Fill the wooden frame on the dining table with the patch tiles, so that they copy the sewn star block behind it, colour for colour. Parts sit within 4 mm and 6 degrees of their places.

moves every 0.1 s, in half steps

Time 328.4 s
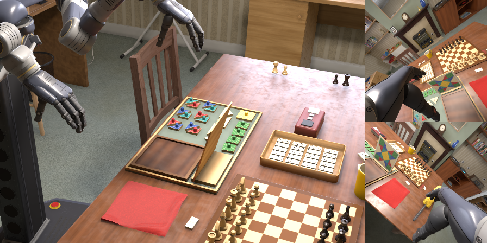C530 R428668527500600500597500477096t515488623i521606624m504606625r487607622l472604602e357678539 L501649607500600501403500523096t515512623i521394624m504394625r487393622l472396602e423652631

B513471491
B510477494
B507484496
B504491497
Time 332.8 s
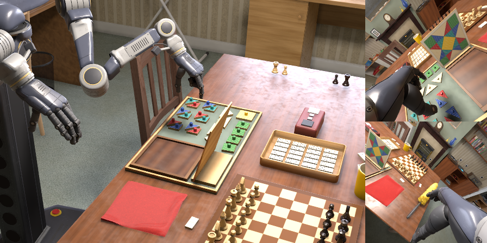C530 R427668516500600500597500475096t515488623i521606624m504606625r487607622l472604602e356678527 L512714659500600500412500548051t515498624i515408625m506457574r490460566l478461560e431694639

hold
hold
L499500502
hold
L498500503
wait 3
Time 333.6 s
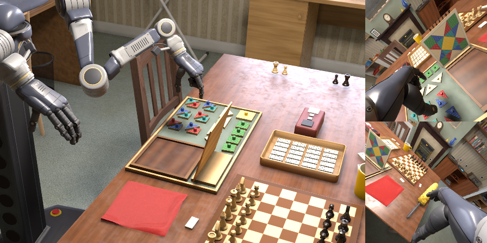C530 R427668516500600500597500475096t515488623i521606624m504606625r487607622l472604602e356678527 L511714659500600500412500548051t515498624i515408625m506457574r490460566l478461560e432694639

Le498514513
Le499536538
Le500548555
L498500503e499546559
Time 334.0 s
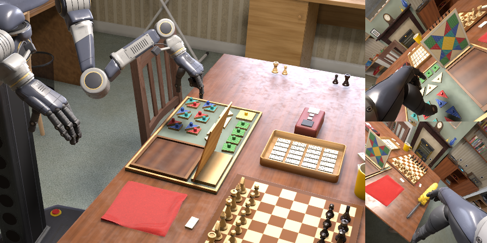C530 R427668516500600500597500475096t515488623i521606624m504606625r487607622l472604602e356678527 L512714659500600500412500548051t515498624i515408625m506457574r490460566l478461560e431701646

Le502542559
Le502536559
Le503530557
Le504526555
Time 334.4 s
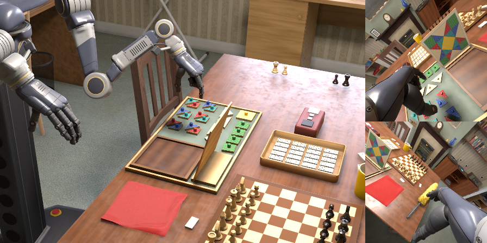C530 R427668516500600500597500475096t515488623i521606624m504606625r487607622l472604602e356678527 L511714659500600500412500548051t515498624i515408625m506457574r490460566l478461560e432709659

Le505522554
Le506518549
Le507516548
Le505512547
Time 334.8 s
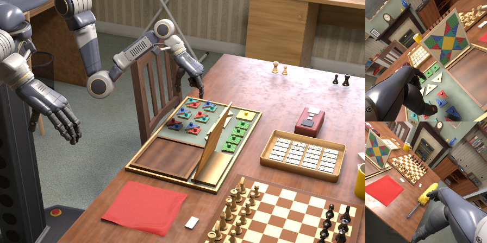C530 R427668516500600500597500475096t515488623i521606624m504606625r487607622l472604602e356678527 L511714659500600500412500548051t515498624i515408625m506457574r490460566l478461560e433713670

Le505508544
Le504506531
hold
hold
